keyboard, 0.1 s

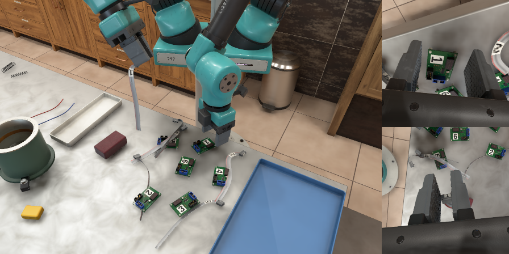R -113 331 586, 48 84 -26, -19 -19 -96, 16. L 61 558 568, 0 100 0, 53 0 -85, 54. Camera 1395, -1 68 73, 100 1 0

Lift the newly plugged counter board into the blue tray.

R> x9
